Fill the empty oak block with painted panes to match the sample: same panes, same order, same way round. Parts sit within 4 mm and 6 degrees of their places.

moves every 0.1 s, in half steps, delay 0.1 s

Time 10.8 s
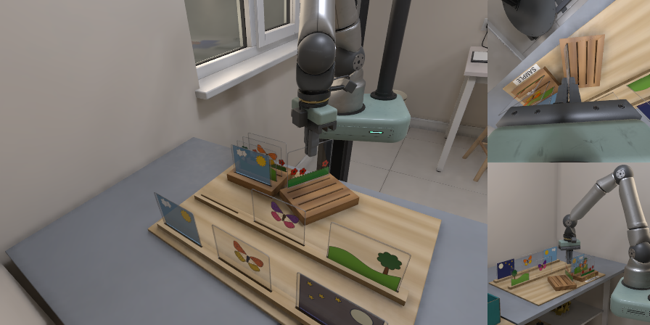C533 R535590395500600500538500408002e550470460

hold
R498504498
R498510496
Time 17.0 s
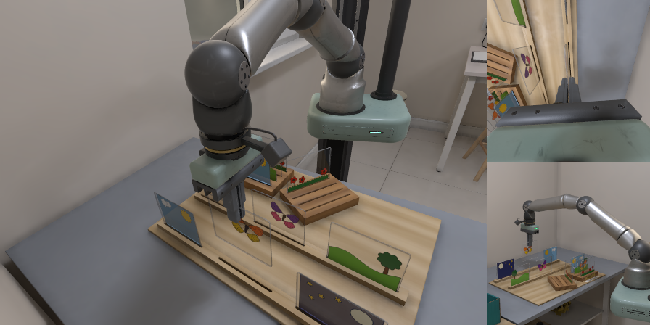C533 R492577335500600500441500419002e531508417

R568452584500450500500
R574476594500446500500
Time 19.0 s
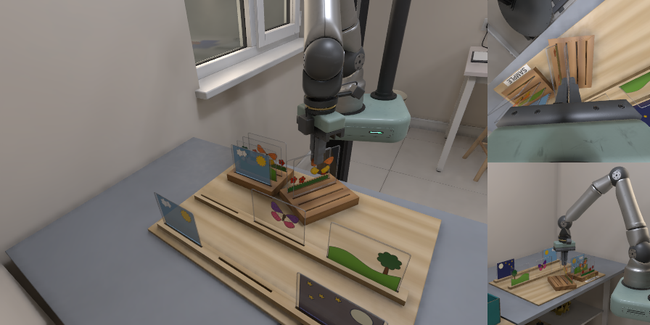C533 R537592389500600499539499408002e548472455

R500514502
R500518500
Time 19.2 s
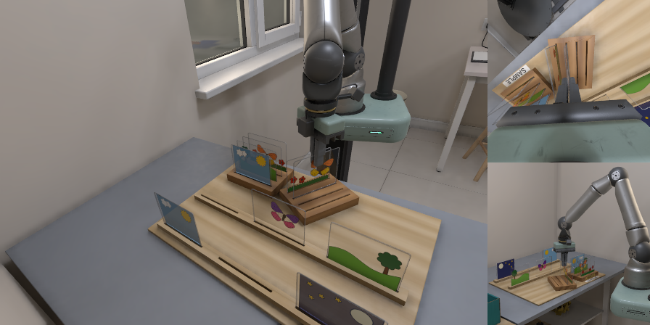C533 R537594389500600500539500408002e548472454

R500518498
R500514500
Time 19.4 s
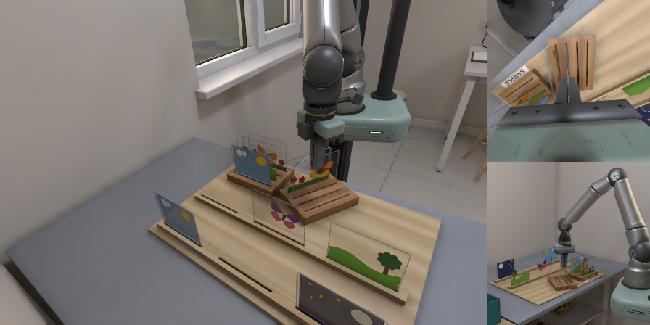C533 R537596389500600500539500408002e547473453

R500506500
R500502500
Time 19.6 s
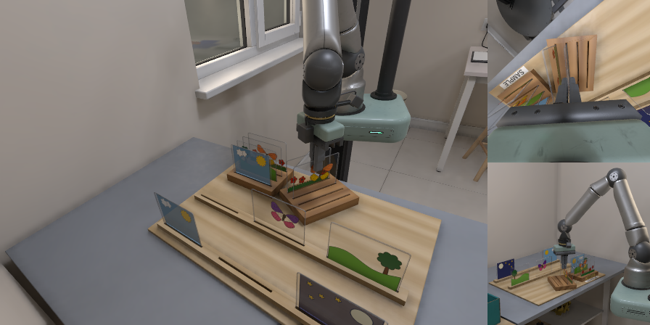C533 R537597389500600500539500408002e546474452

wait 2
R500500500500500500511
hold
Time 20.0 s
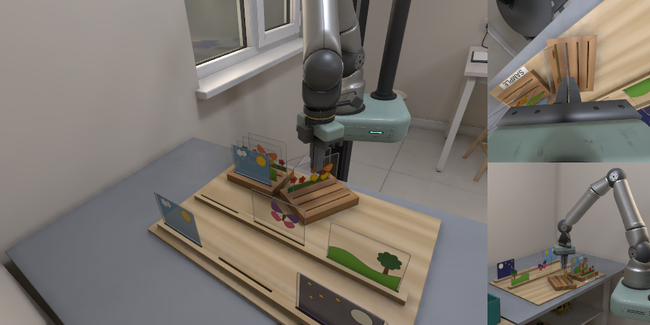C533 R537597389500600500539500408002e546474452

hold
hold
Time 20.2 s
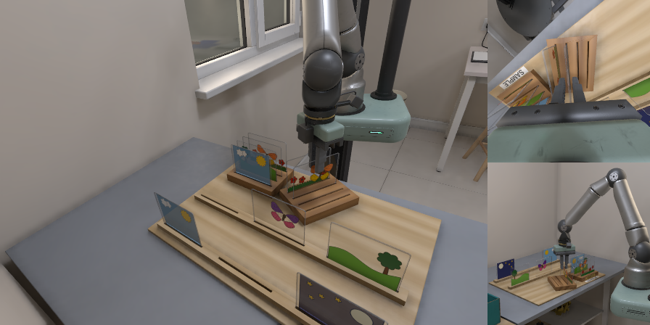C533 R537597389500600500539500408013e546474452

hold
hold
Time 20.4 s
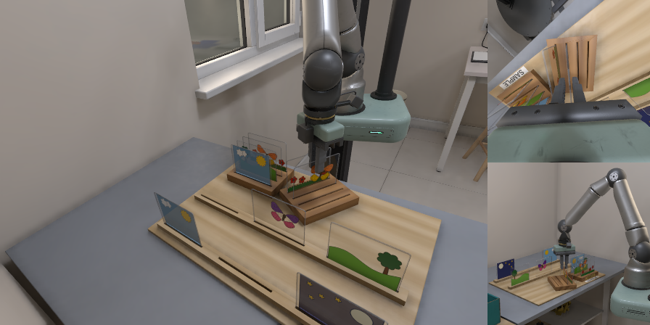C533 R537597389500600500539500408013e546474452

R500478500
R500450498500500500515
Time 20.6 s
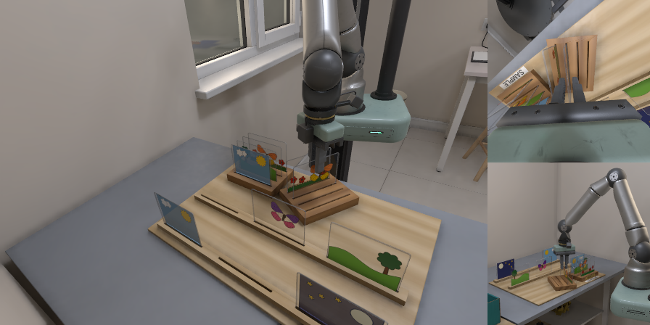C533 R537597389500600500539500408013e546474452

R500418496500502500500
R502404484502508500500
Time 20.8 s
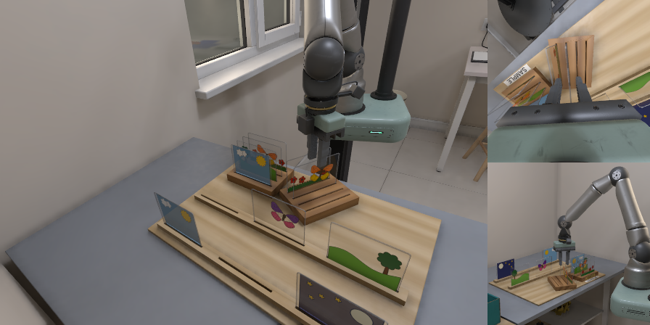C533 R537589389500600500539500408028e548472455

R510426448500530500500
R516462408500554500500
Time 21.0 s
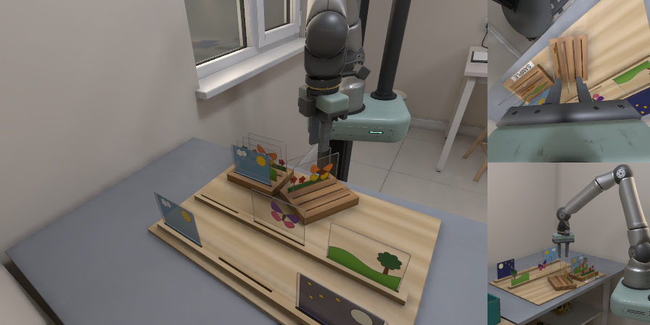C533 R537579386500600500533500406028e553469459

R518490386502568500500
R520504382500574500500
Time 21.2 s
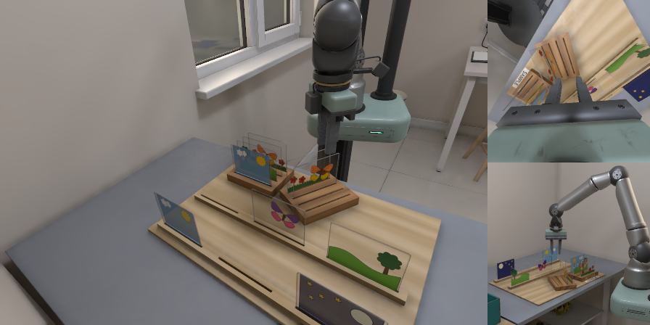C533 R539576374500600500510500401028e552471454

R520510382498576500500
R520512384498576500500
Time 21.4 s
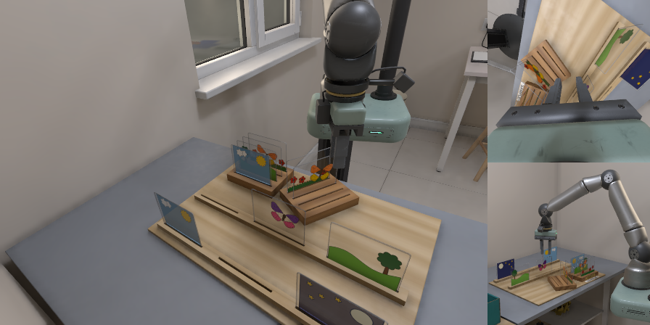C533 R541576361500600500482500402028e550476444

R520512384500568500500
R520514388500554500500
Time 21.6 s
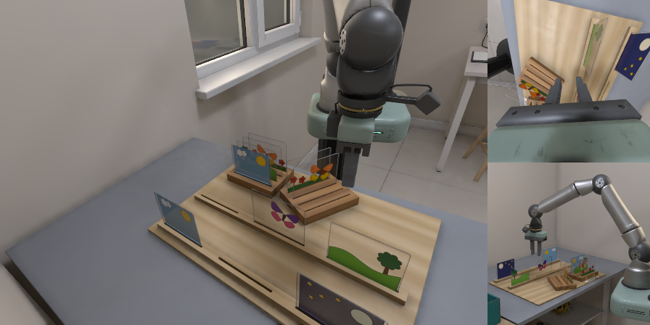C533 R543578348500600500455500411028e550481433

R514528412498530500500
R510538442498510500500
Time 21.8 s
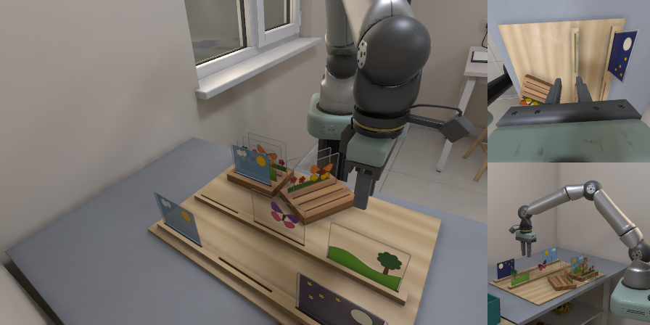C533 R545580336500600501440501420028e551489423

R504534470
R502524490
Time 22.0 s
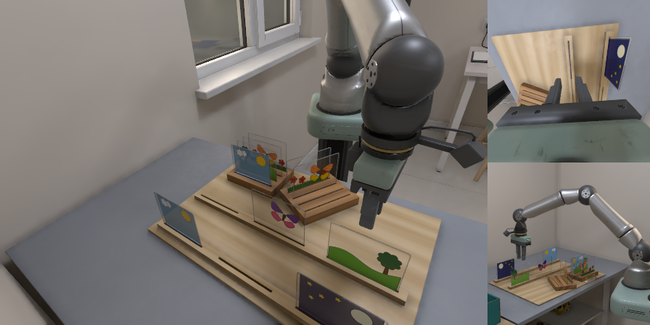C533 R546585331500600501438500421028e551496416

R498512500
hold
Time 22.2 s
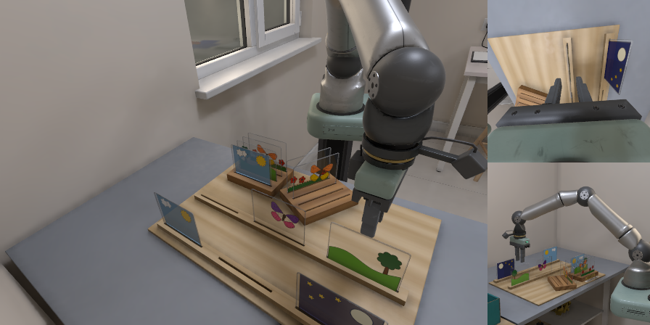C533 R546586331500600500438500421028e551496415

hold
hold
R500514500
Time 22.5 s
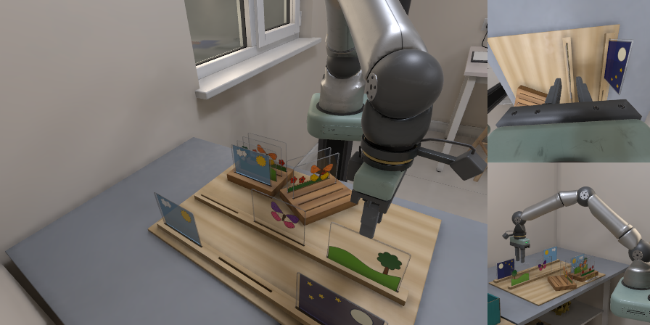C533 R546586331500600500438500421028e551496415

R498530500
R498540500
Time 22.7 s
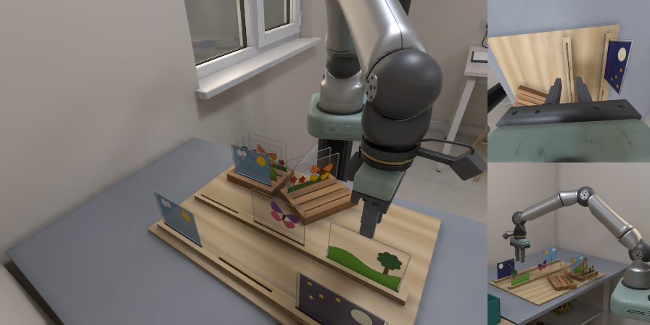C533 R546588331500600500438500421028e551497415

R498544500
R500540498
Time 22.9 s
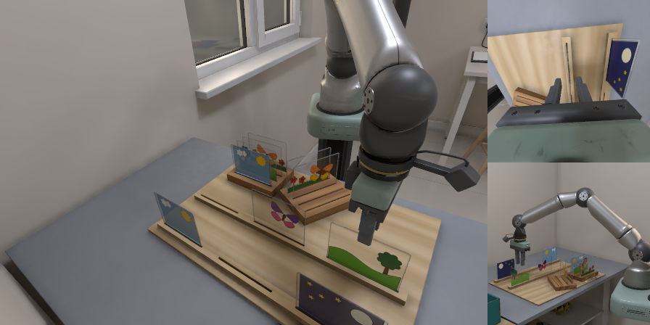C533 R545592331500600500438500421028e551498414

R500530500
R500516502
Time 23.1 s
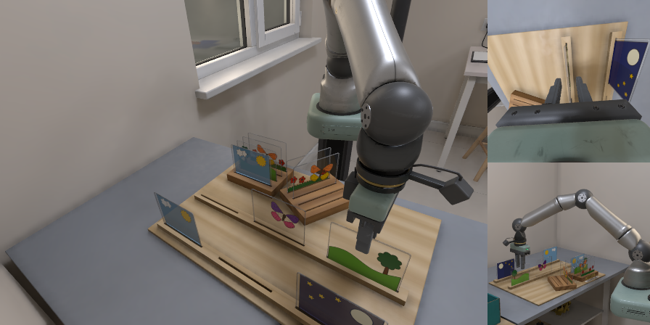C533 R545597330500600500438500421028e550501412

hold
hold
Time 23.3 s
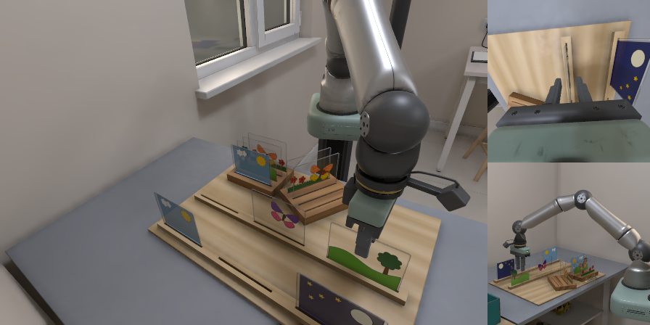C533 R545599331500600500438500421028e550501412

R502498498500500500472
hold
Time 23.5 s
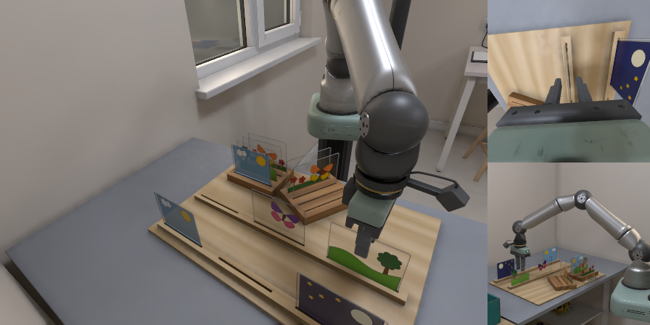C533 R545599331500600500438500421028e550501412

R500500500
hold
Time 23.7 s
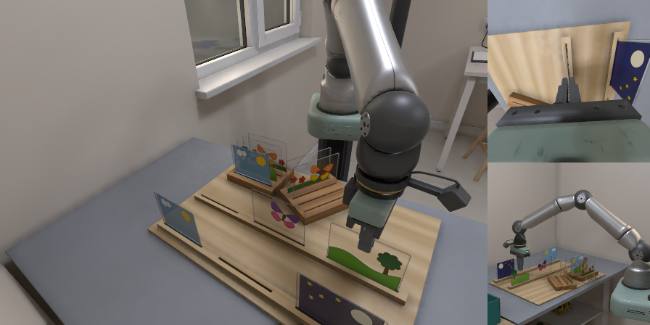C533 R545598330500600500438500421002e550501412

hold
hold
R500484502
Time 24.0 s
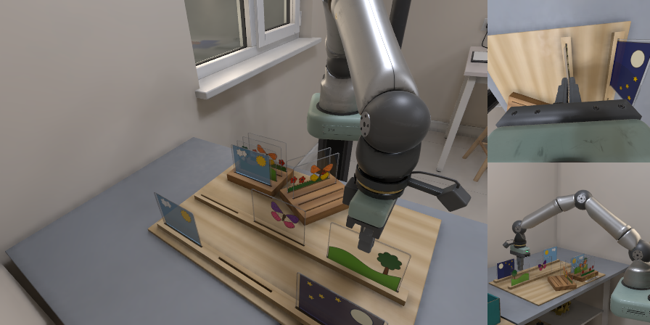C533 R545598330500600500438500421002e550501412

R500464502
R502432502
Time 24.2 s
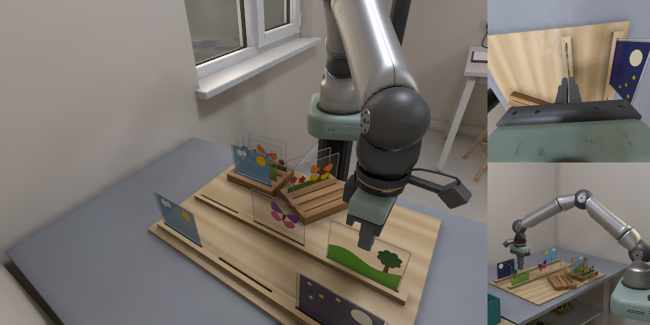C533 R545595331500600500438500421002e550499413

R500412504500504500500
R496418528500526500500
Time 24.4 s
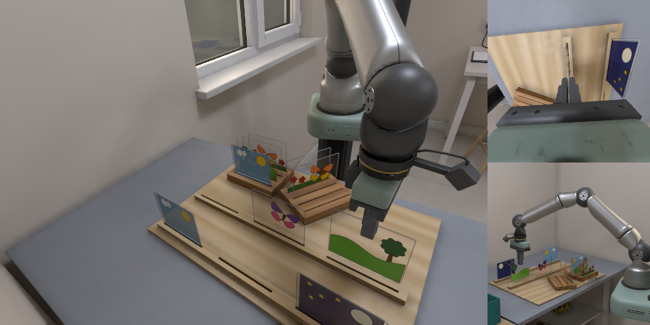C533 R546588331500600500438500421002e551497414

R492440552500550500500
R492468562500568500500
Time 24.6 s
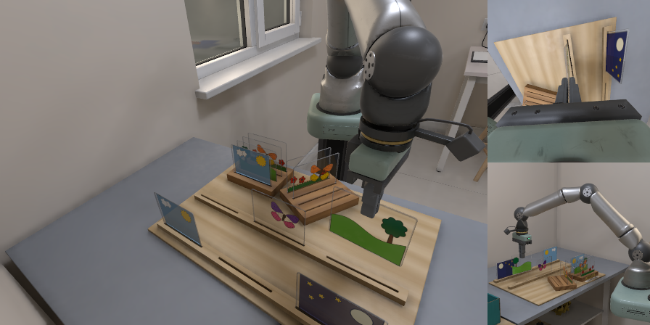C533 R545580335500600500428500431002e552492419

R494490558500578500500
R494500556502584500500
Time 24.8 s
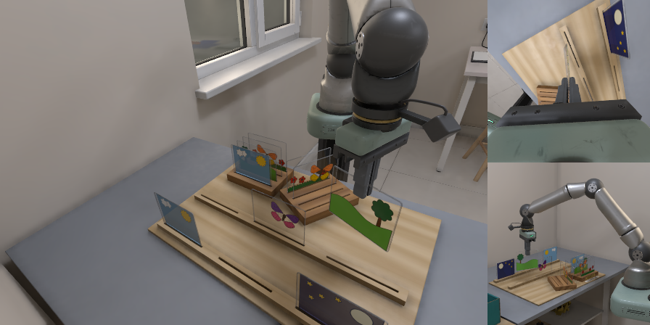C533 R544577342500600499412500453002e554486425

R494502556500584498500
R494504556500584500500
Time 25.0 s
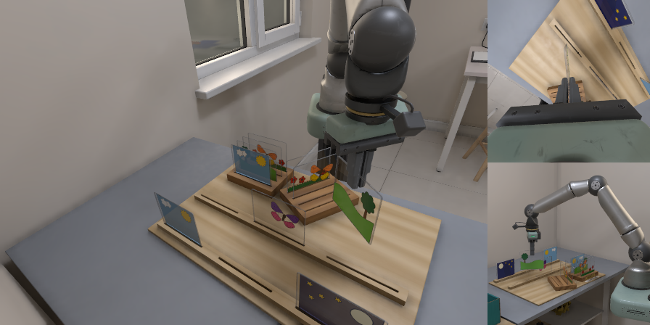C533 R544577348500600500401500484002e557482429

R492504556502584500500
R492502556500584500500
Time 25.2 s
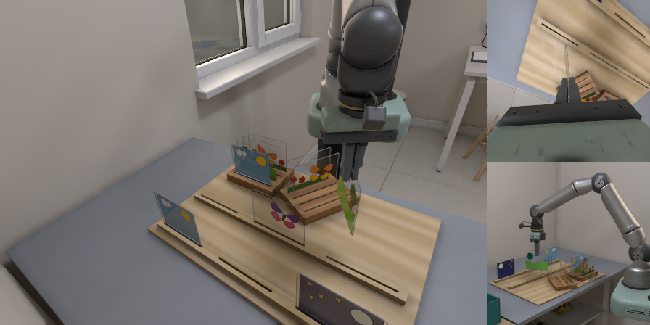C533 R543578354500600500401500516002e560479433

R492502558500584500500
R494502558500584500500
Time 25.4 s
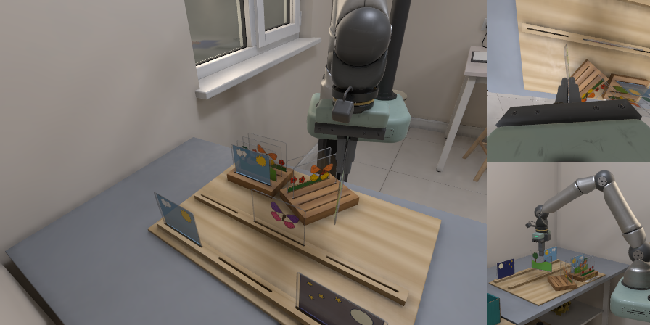C533 R542578361500600499412500547002e562476436

R494506558500582500500
R492514570500574498500
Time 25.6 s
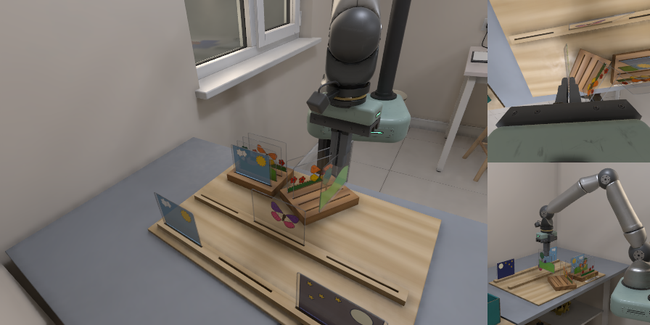C533 R542578367500600499431500573002e565473440

R490524580500560498500
R492540564502534500500
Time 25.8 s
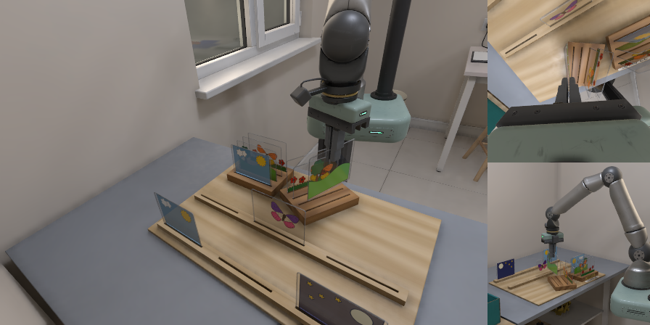C533 R541581375500600499453501588002e567471445

R496550538
R498542516
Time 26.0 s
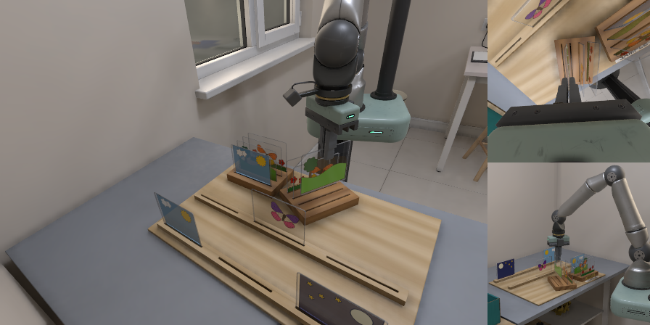C533 R540587382500600500462500592002e567470446

R498526506
hold
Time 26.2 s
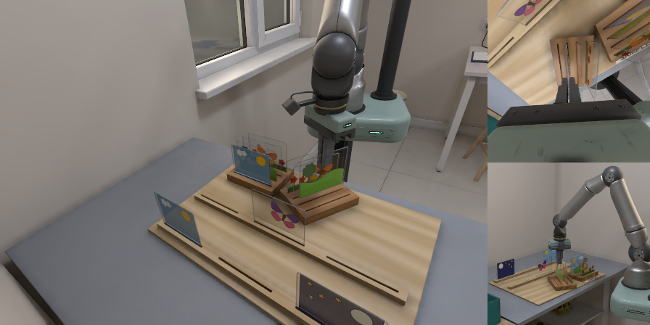C533 R540590383500600500462500592002e567471446

R500504500
hold
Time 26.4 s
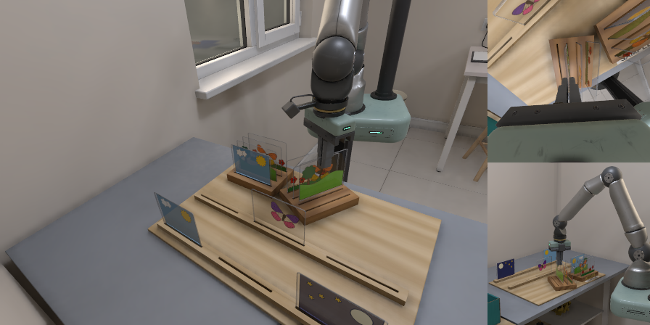C533 R540591383500600500461500592002e566471445

hold
R500502498
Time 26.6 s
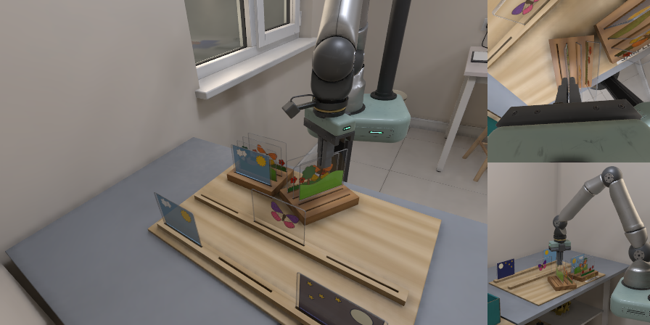C533 R540591383500600500461500592002e566471445

R500508498
R500512498
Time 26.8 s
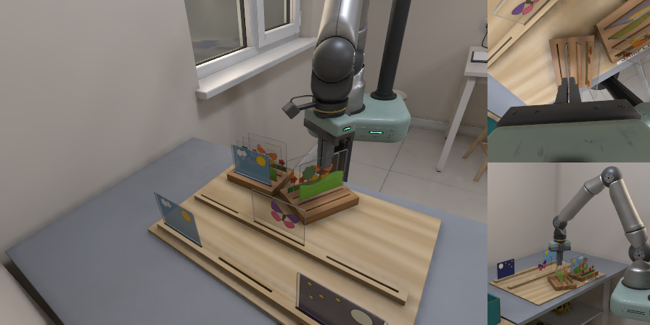C533 R540592383500600500461500592002e566471444

R500512500
R500514500
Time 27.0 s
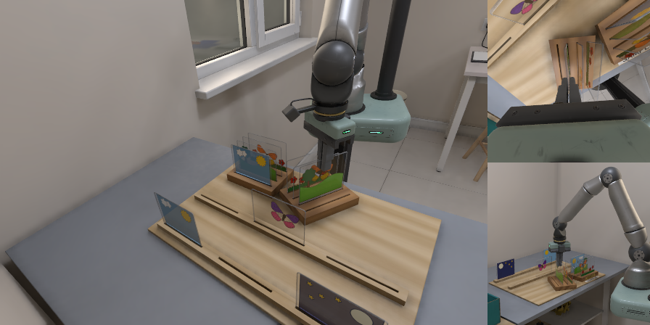C533 R540593383500600500461500592002e566472443

R500518500
R502518500
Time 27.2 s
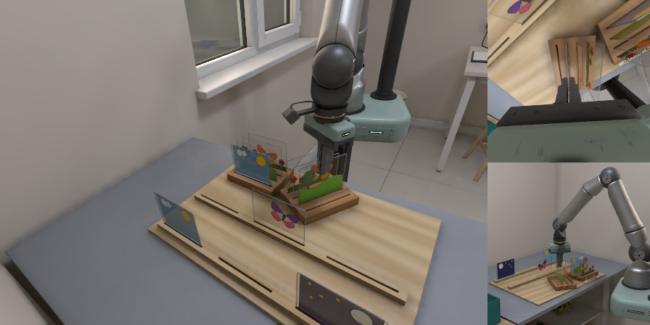C533 R540594383500600500461500592002e565472443

R502514500
R500506500498500500500
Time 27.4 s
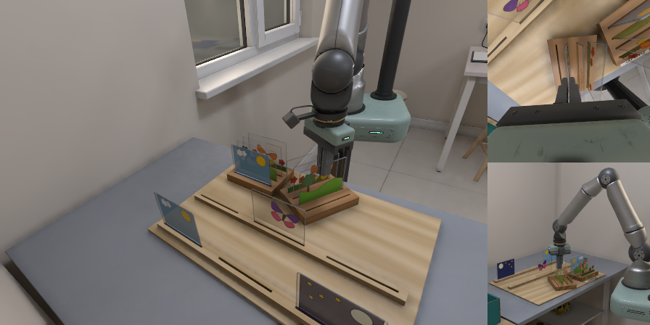C533 R540596383500600500461500592002e565473441

hold
hold
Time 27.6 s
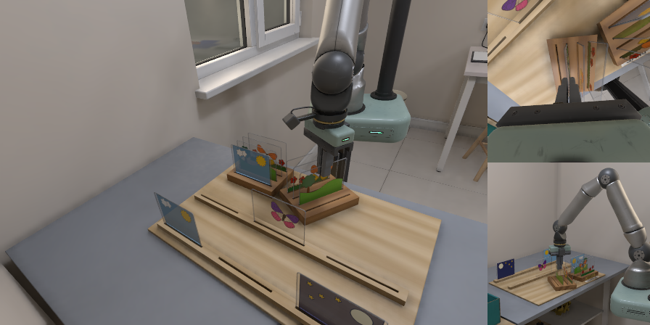C533 R540597383500600500462500592002e565473441

R500500498
hold
hold
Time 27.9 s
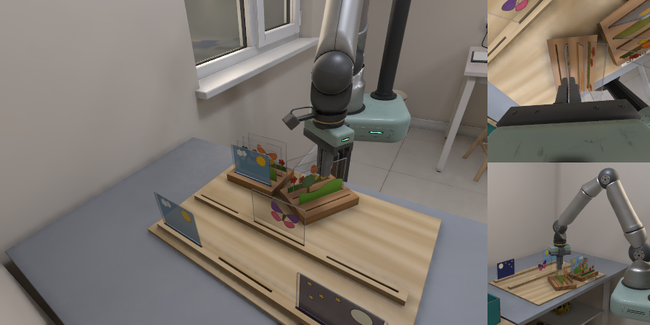C533 R540597383500600500462500592002e565473441

R500502498500500500511
hold
hold
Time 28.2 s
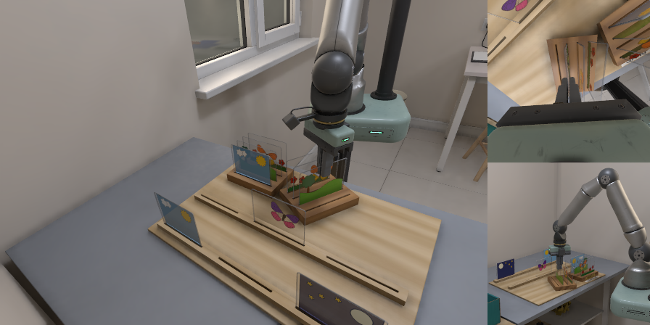C533 R540597383500600500462500592010e565473441

R500500502
hold
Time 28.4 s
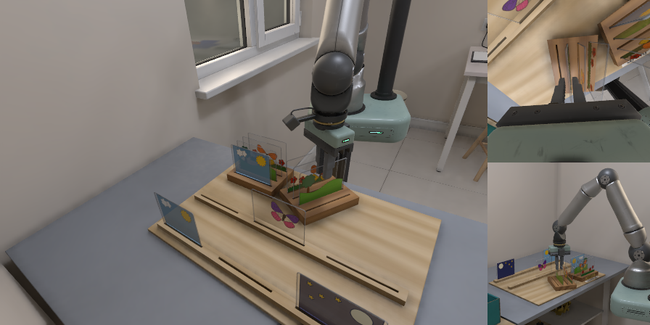C533 R540597383500600500462500592013e565473441

hold
R500474500
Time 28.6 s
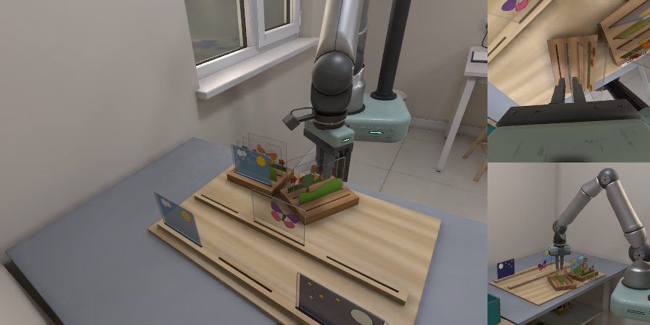C533 R540597383500600500462500592013e565473441

R500446500500500500515
R496414500
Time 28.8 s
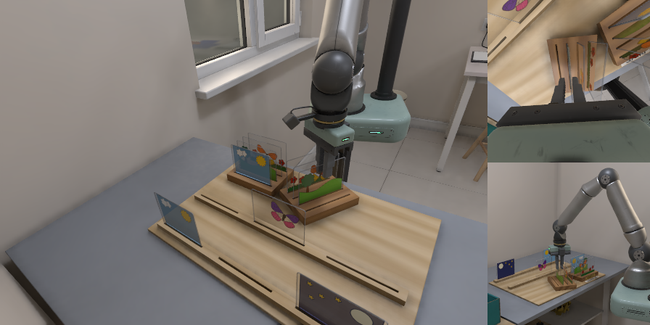C533 R540593383500600500462500592013e566471444

R486400496500504500500
R448422486500516500500
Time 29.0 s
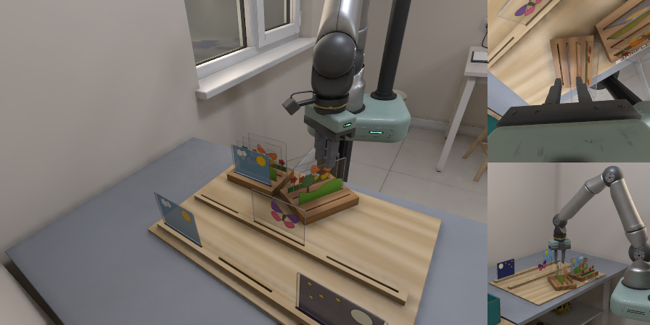C533 R540586383500600500462500592028e567470447

R408458474500528500500
R388490468500540498500
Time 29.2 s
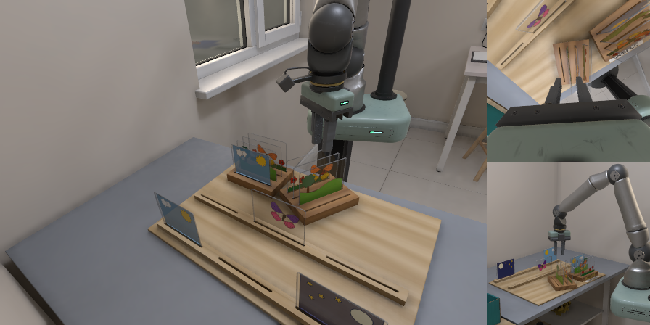C533 R535576382500600500467500594028e567469451

R384504468500550500500
R382508468500552500500
